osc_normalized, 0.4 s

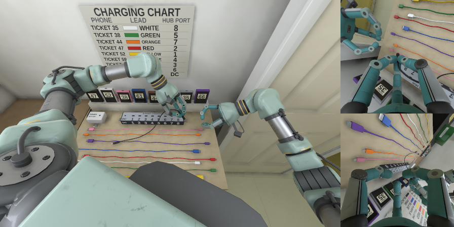R 465 63 121, -34 71 -62, -27 55 79, 24, tips 0 -20 132, 18 10 132, -17 10 132. L 445 162 156, 2 -59 -81, -95 23 -19, 0, tips 0 9 147, 6 -4 147, -7 -4 147. Base. Head 27 50. Camera 96 36 597, 57 29 -77, 45 -89 0

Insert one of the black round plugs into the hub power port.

[-0.094, -0.045, -0.047, -0.279, -0.139, -0.015, 0.66, 0.000, 0.000, 0.000, 0.000, 0.000, 0.000, 0.000, 0.000, 0.000, -0.100, 0.524, 0.070, 0.246, 0.204, 0.585, 0.94, 0.000, -0.024, -0.016, -0.033, 0.019, -0.025, 0.033, 0.014, -0.025, 0.000, 0.000, 0.000, 0.000, 0.000]
